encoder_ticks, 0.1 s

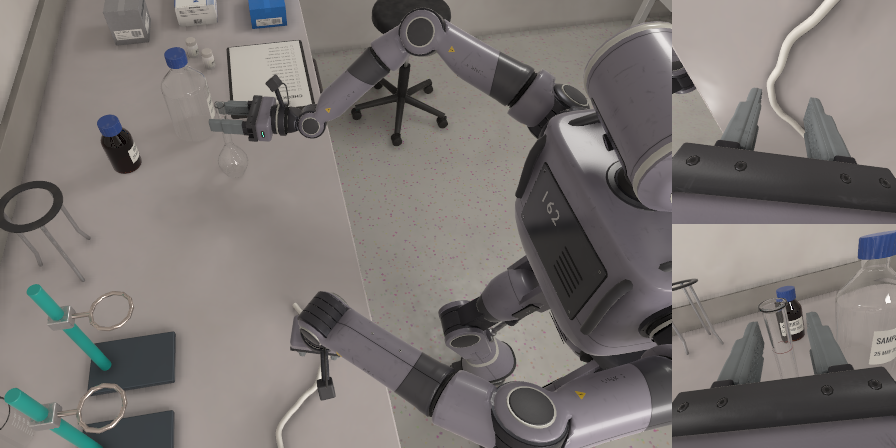R joints -66 140 21 75 -17 -45 -23, 697 -476 173, 97 -25 -1, -25 -97 0, 46. L joints 99 11 -108 62 112 -70 -59, 555 48 70, 4 -20 -98, 96 -25 9, 45. Torso joints 318. Camera 582 423 951, -9 -59 -80, -99 16 -1
1298,3641,2281,2902,1856,1536,1781,46,3174,2175,821,2756,3321,1252,1380,45,318

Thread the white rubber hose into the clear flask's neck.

1296,3642,2282,2901,1855,1535,1782,46,3189,2133,791,2699,3318,1173,1248,45,318
